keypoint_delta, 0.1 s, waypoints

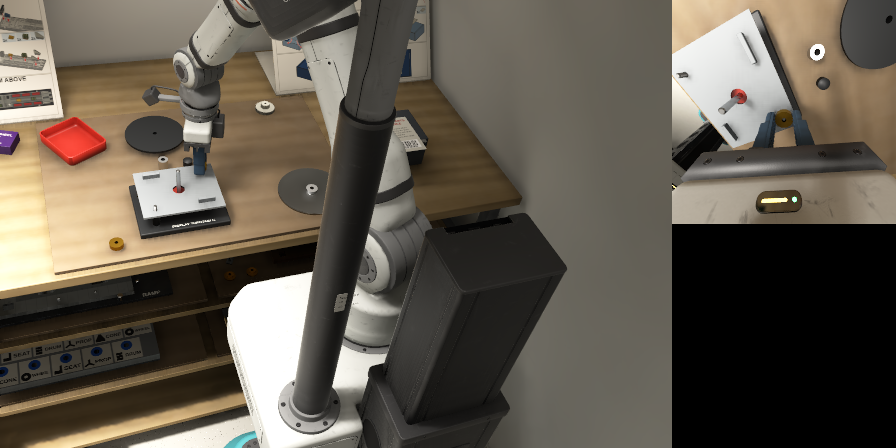R -148 905 1044, 0 100 0, -4 0 100, 24. Base. Camera 981, 9 70 71, 99 -13 0

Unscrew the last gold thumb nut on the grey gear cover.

R501501501509500528487500470 B501500500
